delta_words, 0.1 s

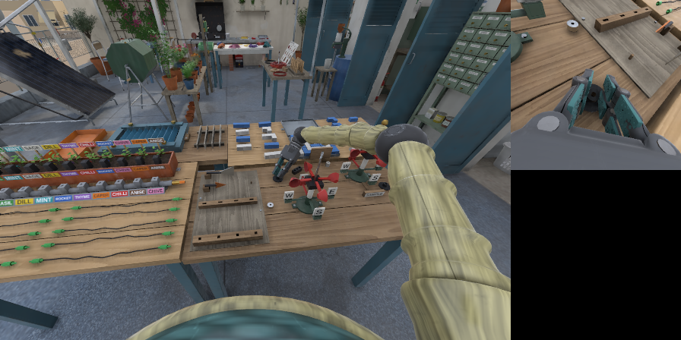R 118 643 699, -52 64 -57, -73 0 68, 21. Base. Camera 676, 0 66 75, 100 0 0

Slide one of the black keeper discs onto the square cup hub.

R up 17 near 1 tipaway 0 close 6 B500500500
